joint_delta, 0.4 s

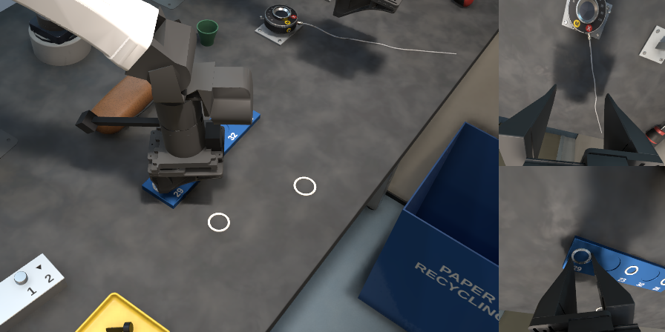R joints 29 15 109 49 88 -3, 331 -148 23, 8 8 -99, -52 85 3, 28. L joints 0 28 73 82 90 3, 399 296 109, -5 -1 -100, -4 100 0, 75. Camera 665 -558 747, -27 55 -79, 85 52 8

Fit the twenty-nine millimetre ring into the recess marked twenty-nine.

R502498502498500502515
